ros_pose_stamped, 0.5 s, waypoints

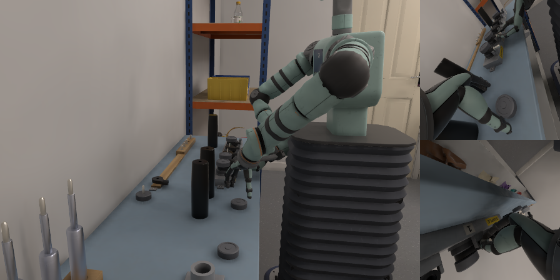R 345 19 51, 100 4 1, -3 90 -43, 5, tips 13 30 105, 18 47 106, 3 48 106. L 331 290 57, 0 0 -100, -65 76 0, 81, tips 13 8 104, 18 -86 105, 3 -87 105. Base. Camera 283 1220 451, 14 -96 -25, -99 -15 1
right_pose: {position: {x: 0.3455, y: 0.0187, z: 0.0513}, orientation: {x: -0.167, y: 0.685, z: -0.143, w: 0.695}}
right_gripper: {position: 0.0051}
right_thumb: {thumb_x: 0.0132, thumb_y: 0.0298, thumb_z: 0.1050}
right_index: {index_x: 0.0177, index_y: 0.0470, index_z: 0.1062}
right_middle: {middle_x: 0.0030, middle_y: 0.0481, middle_z: 0.1057}
left_pose: {position: {x: 0.3315, y: 0.2902, z: 0.0569}, orientation: {x: 0.345, y: -0.939, z: 0.001, w: 0.000}}
left_gripper: {position: 0.0806}
left_thumb: {thumb_x: 0.0126, thumb_y: 0.0079, thumb_z: 0.1038}
left_index: {index_x: 0.0178, index_y: -0.0864, index_z: 0.1049}
left_middle: {middle_x: 0.0030, middle_y: -0.0865, middle_z: 0.1055}
base: {forward: 0.0000, left: 0.0000, turn_left: 0.000}

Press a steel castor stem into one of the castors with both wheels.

right_pose: {position: {x: 0.3453, y: 0.0186, z: 0.0509}, orientation: {x: -0.167, y: 0.685, z: -0.143, w: 0.695}}
right_gripper: {position: 0.0216}
right_thumb: {thumb_x: 0.0131, thumb_y: 0.0208, thumb_z: 0.1049}
right_index: {index_x: 0.0178, index_y: 0.0565, index_z: 0.1054}
right_middle: {middle_x: 0.0030, middle_y: 0.0570, middle_z: 0.1056}
left_pose: {position: {x: 0.3314, y: 0.2902, z: 0.0568}, orientation: {x: 0.345, y: -0.939, z: 0.001, w: 0.000}}
left_gripper: {position: 0.0801}
left_middle: {middle_x: 0.0030, middle_y: -0.0867, middle_z: 0.1054}
